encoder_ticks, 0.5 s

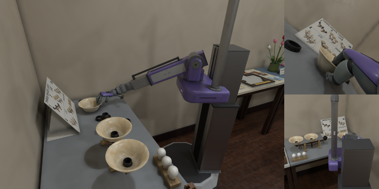R joints 15 63 125 99 -39 -115, 756 -36 38, 56 26 -79, 71 34 61, 12, tips 15 33 122, 21 59 122, 4 61 123, -13 61 119, -27 62 108. Torso joints 704. Base. Camera 447 1177 726, -2 -90 -44, -100 2 1
2218,2764,125,3180,1604,743,12,15,33,122,21,59,122,4,61,123,-13,61,119,-27,62,108,704,0,0,2048

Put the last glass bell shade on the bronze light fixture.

2218,2764,126,3180,1604,744,0,15,40,122,21,59,122,4,52,123,-13,54,119,-27,61,108,703,0,0,2048
